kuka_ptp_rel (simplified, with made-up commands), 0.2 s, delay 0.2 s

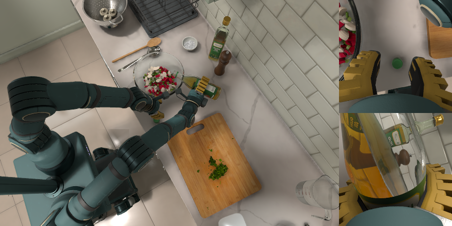R joints -23 73 -17 70 151 48 -63, 794 124 129, 79 62 -1, 13 -14 98, 61. L joints -50 37 -47 118 24 15 151, 555 93 140, 41 -7 -91, -29 -95 -6, 42. Torso joints 153. Camera 442 -224 1087, 15 28 -95, 89 -45 1

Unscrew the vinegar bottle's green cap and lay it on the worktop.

R: GRIP(51.9)
L: GRIP(40.9)
